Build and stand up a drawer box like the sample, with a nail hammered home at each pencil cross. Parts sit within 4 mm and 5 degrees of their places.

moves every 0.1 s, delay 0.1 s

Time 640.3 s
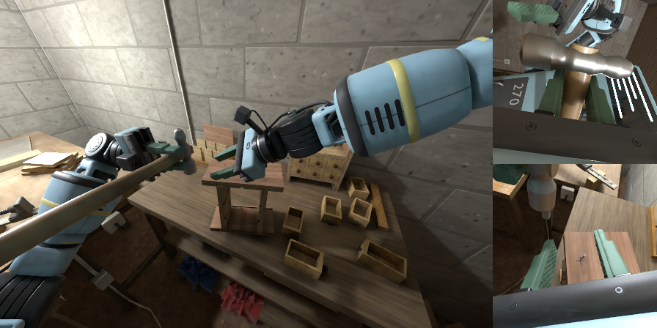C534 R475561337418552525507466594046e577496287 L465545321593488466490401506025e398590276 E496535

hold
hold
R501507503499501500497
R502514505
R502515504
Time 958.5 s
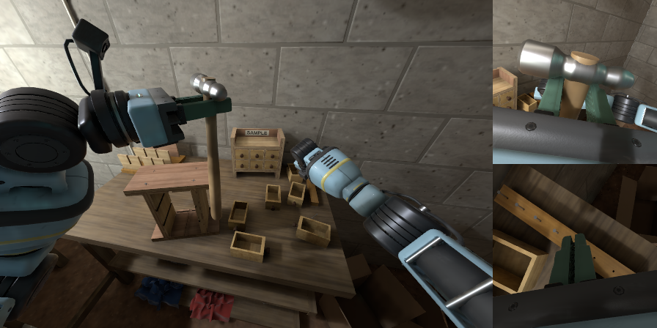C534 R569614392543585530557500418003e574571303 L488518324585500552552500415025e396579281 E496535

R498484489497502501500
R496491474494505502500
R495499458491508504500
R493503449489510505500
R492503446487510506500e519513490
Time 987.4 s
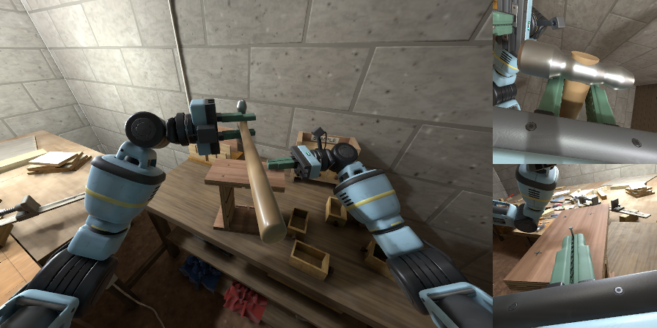C534 R511567351401504488488499599001e586594289 L505537345598502520502400501025e421588286 E496535

L528510506
L522507504
L516504502
L508502502
hold
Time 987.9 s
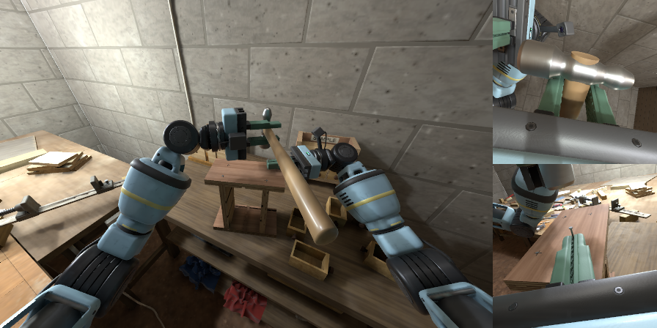C534 R511567351401504488488499599001e586594289 L517542347598502520502400501025e428588287 E496535

hold
hold
L502498500498501499500
L505497500497501498500
L504497501
L501497500
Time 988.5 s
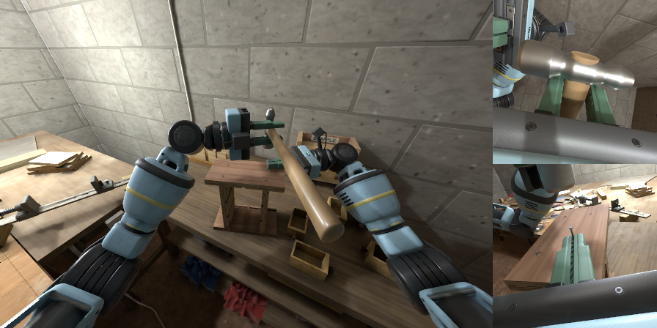C534 R511567351401504488488499599001e586594289 L519541347598501520500400504025e430588287 E496535

L500489500500500499500
L500488500
L500523500
L500555500
L500514501
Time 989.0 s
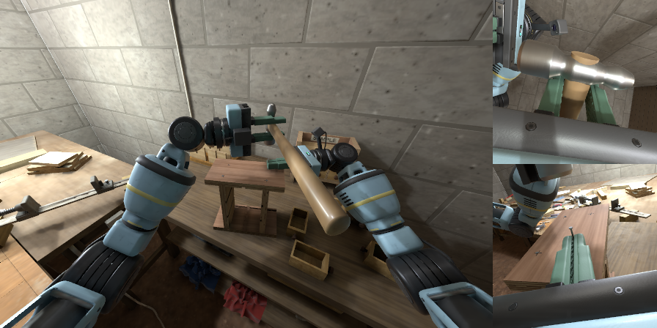C534 R511567351401504489489499599001e586594289 L519547347598500520500400503025e430594284 E496534

L500457500
L501485499
L500542500
L499527501
L500475500
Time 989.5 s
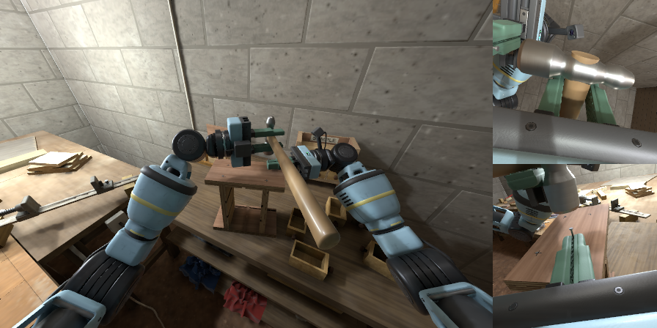C534 R511567351401504489489499599001e586594289 L519552347598499520499400503025e430594283 E496535

L501468499
hold
L499499501
hold
hold
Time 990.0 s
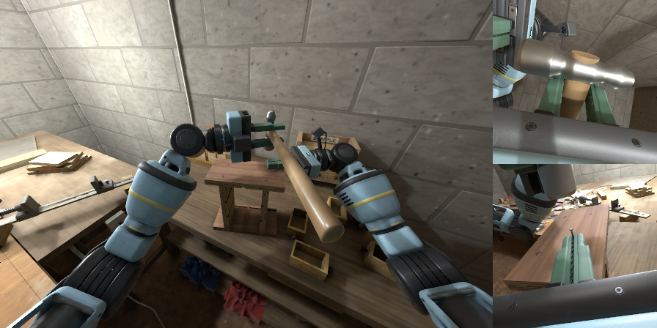C534 R512567351401504489488499599001e586594289 L519543347598500520499400503025e430589286 E496535

L501462499
L501440499
L501498499
L500588503
L499582503e495550473
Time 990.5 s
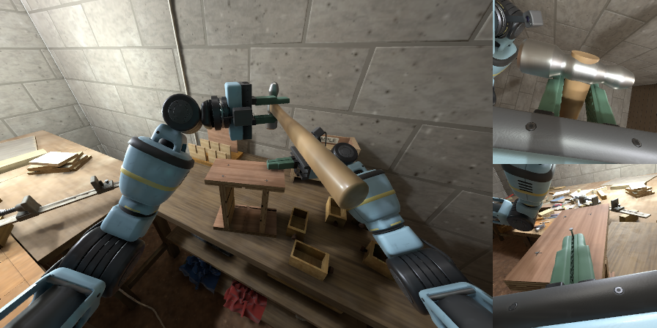C534 R511567352401504489489499599001e586594289 L519539347598501520500400503025e430591285 E496534

L500479499e498487508
L502409499
L501455498
L499562500
L498594504
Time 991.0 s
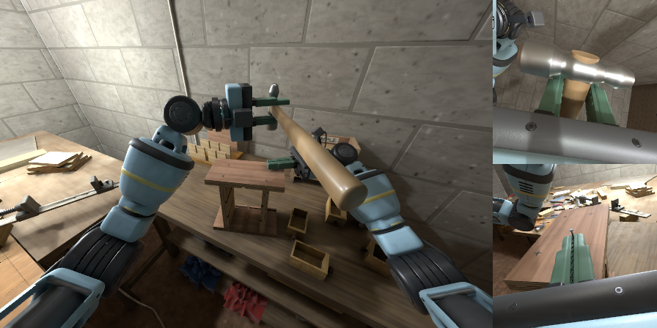C534 R511567352401504489489499599001e586594289 L519536347598501520500400503025e430589287 E496534

R499502500 L500522500500500499500
L502467499
L501467500
hold
hold
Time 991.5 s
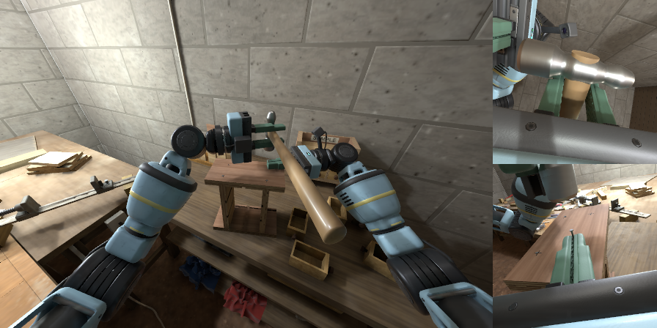C534 R511567351401504489489499599001e586594289 L519543347598500520499400503025e430589286 E496535

hold
hold
L501498500
hold
hold
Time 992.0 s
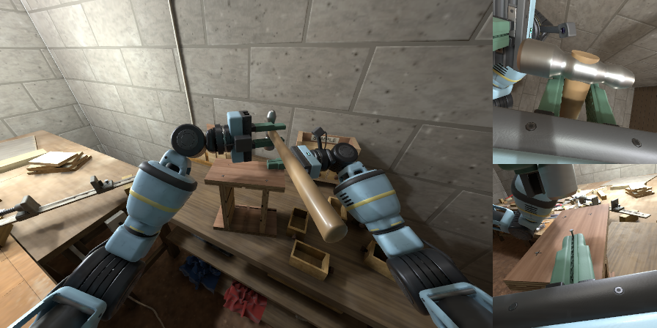C534 R512567351401504489489499599001e586594289 L519543347598500520499400503025e430589286 E496535

hold
R500500500500500500500
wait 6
L500500500
R500500500500500500512
hold
hold
hold
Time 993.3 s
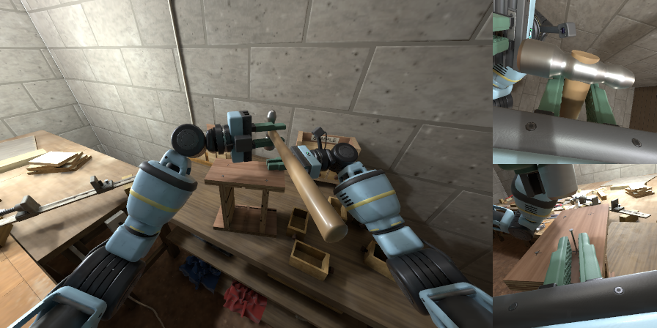C534 R512567351401504489489499599013e586594289 L519543347598500520499400503025e430589286 E496535

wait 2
R507499500500500499521
R514497501
R522494503
R527492503
R528491503
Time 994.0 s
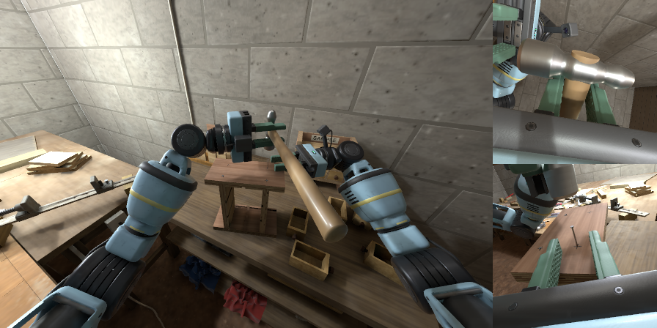C534 R519565352401505489489499599034e590591289 L519543347598500520499400503025e430589286 E496535

R526492502
R521493502
R516495502
R509498501
hold
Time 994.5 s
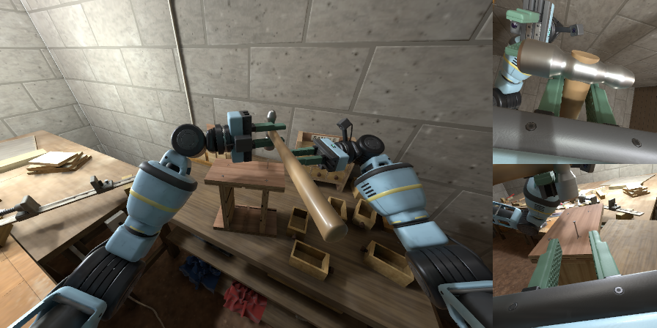C534 R530561353401505489489499599034e594588289 L519543347598500520499400503025e430589286 E496535

hold
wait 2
L500464498495500500500
L499443497492501499500
L500501497495500500500
R500500499 L499587501
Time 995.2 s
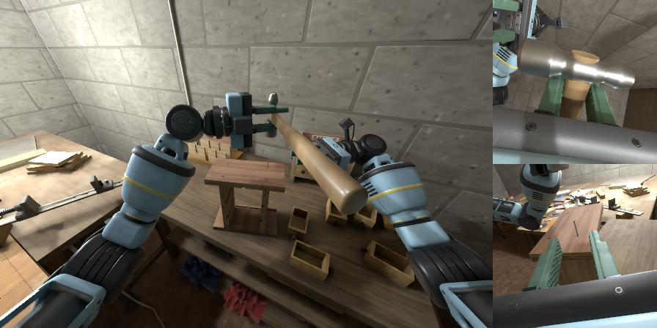C534 R530561354401504489488499599034e594588289 L519529347598500519498400509025e430583289 E496535

L499581502499500499500
L500480500
L502412500
L501456498
L500560499
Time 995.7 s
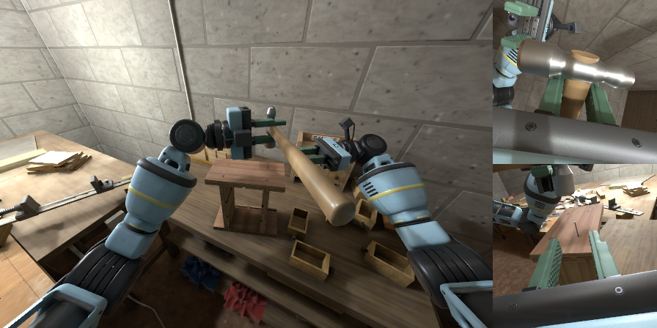C534 R530561353401504489488499599034e594588289 L519532347598501520499401510025e430582290 E496535

L498592502
L499499501
L502416500
L501445499
L500548499
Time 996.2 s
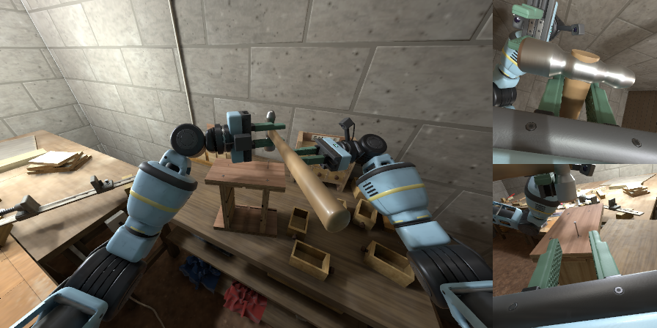C534 R530561353401504489488499599034e594588289 L519530347598500519498401510025e431582290 E496535

L498595502e494557467
L499510501
L502419499
L502438499
L500539499
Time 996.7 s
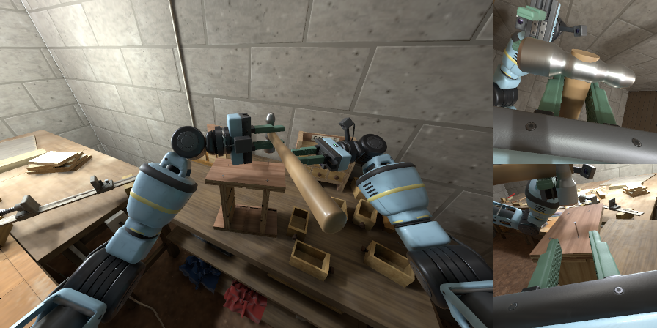C534 R530561353401504489488499599034e594588289 L519531347598500519498401510025e431582290 E496535

L498597502
L499520500
L502424499
L501431500
L500528499
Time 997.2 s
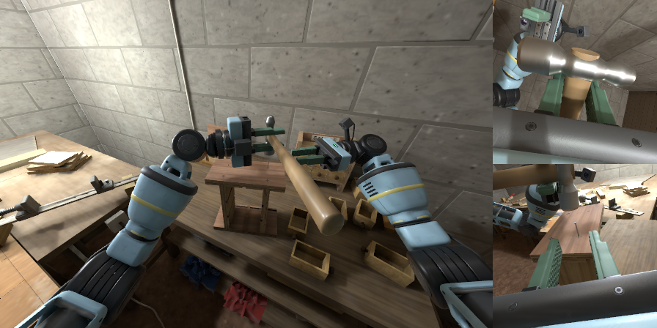C534 R530561353401505489488499599034e594588289 L519532347598500519498401510025e431582290 E496535

L498597502
L499531501
L501430499
L501426500
L501515498
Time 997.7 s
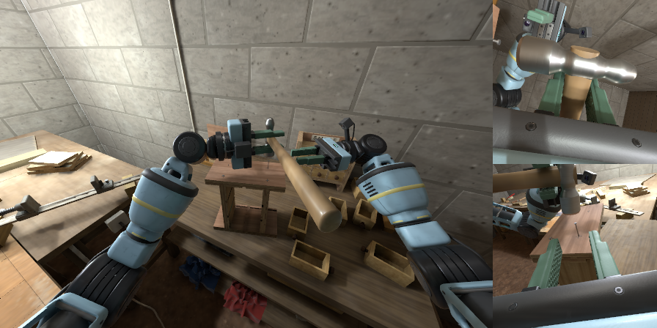C534 R530561353401504489488499599034e594588289 L519532347598501520499401510025e431583289 E496535

L499596501e494556467
L498542501
L500436499
L502421500
L502505498
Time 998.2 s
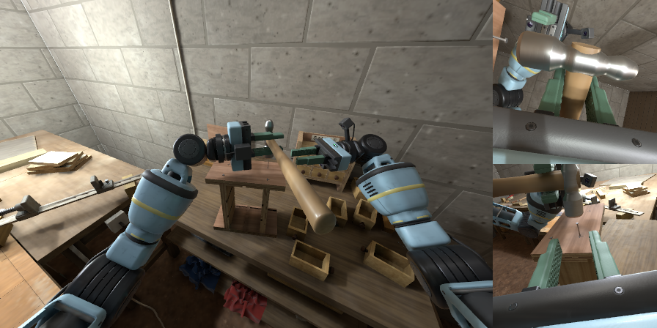C534 R530561353401505489488499599034e594588288 L519535347598500519498401510025e431583289 E496535

L499593501
L498552502
L500444500
L501416500
L501494497
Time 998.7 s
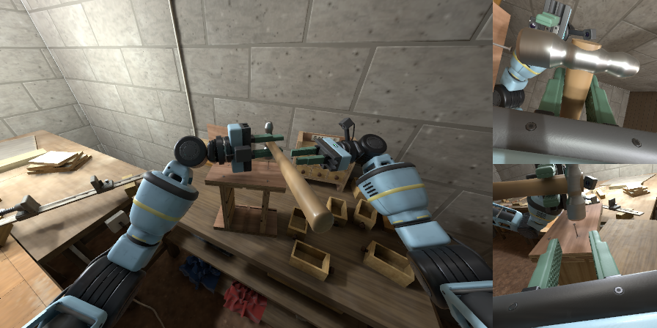C534 R530561353401505489488499599034e594588288 L519537347598500519498401510025e431583289 E496535

L499589500
L498562502
L500454500
L502414500
L502482497
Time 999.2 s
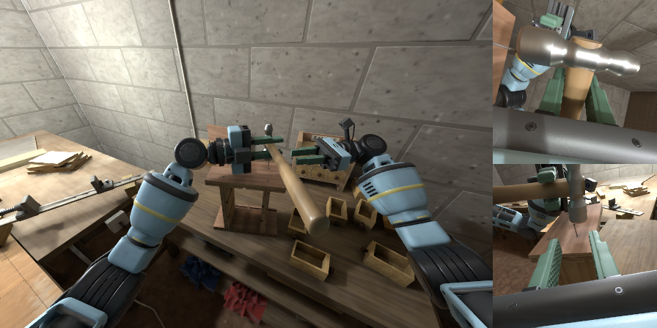C534 R530561353401505489488499599034e594588288 L519538347598500519498401511024e431583289 E496535

L499583500e494549472
L498570502
L499465500
L502411499
L502473497
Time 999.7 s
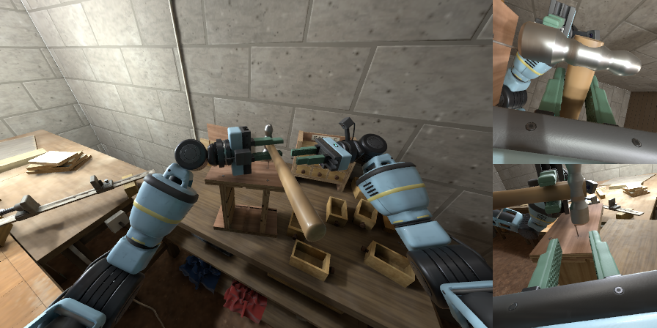C534 R530561353401505489488499599034e594588288 L519539347598500520498401511024e431583289 E496535

L500580500
L498573503
L499467500
L502411499
L501473497
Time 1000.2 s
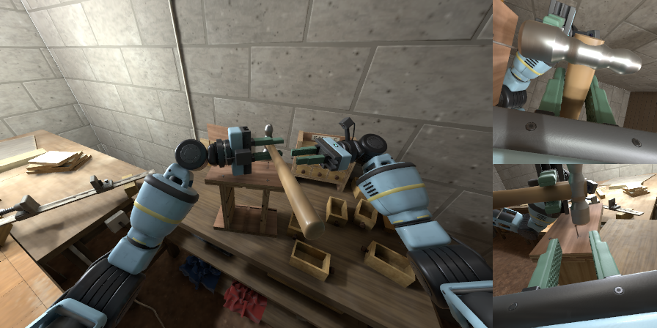C534 R530561353401505489488499599034e594588288 L519539347598500519498401511024e431584289 E496535

L499576500
L498583503
L500500500
L502463499
L501468499
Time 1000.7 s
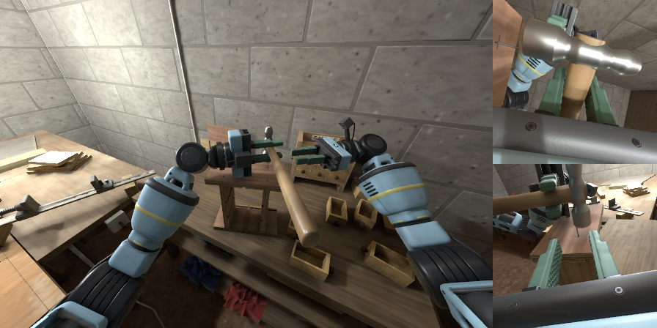C534 R530561353401505489488499599034e594588289 L519548347598500520498401511024e431591285 E496535

hold
L499499500
hold
hold
L500465493500500501500
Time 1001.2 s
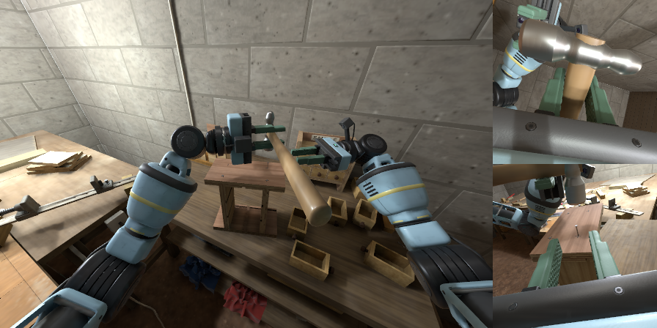C534 R530561353401505489488499599034e594588289 L519544347598501520498401511024e431590286 E496535

L500446487
L500503489500500501500e492503497
L500589499
L499580502
L500481500
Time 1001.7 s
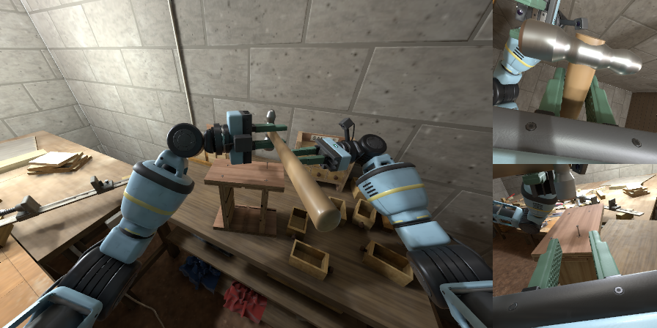C534 R530561353401505489488499599034e594589289 L519554343598501520499401511025e428597281 E496534

L501411499
L501455498
L500560500499499501500
L499593503
L499501501
